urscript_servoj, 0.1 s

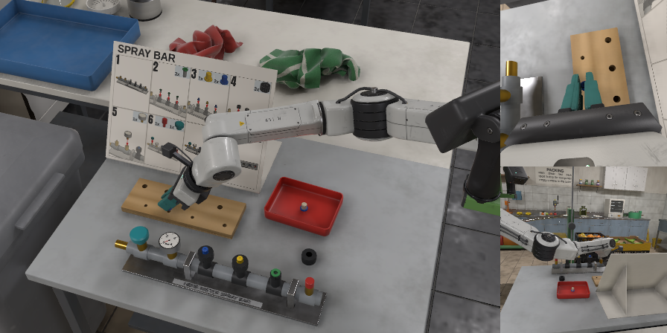R joints 32 65 -78 62 -138 53 32, 1059 37 50, 65 3 -76, 5 -100 0, 11. Torso joints 438. Base. Camera 538 836 1102, 25 -65 -71, -94 -33 -3
servoj([0.5588, 1.1358, -1.3562, 1.0879, -2.4017, 0.9199, 0.5569])
rq_move(226)
set_torso([0.438])
set_base([0.000, 0.000, 0.0000])

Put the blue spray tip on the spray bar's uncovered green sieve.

servoj([0.5937, 1.1586, -1.3607, 1.1965, -2.4032, 0.9942, 0.6002])
rq_move(255)
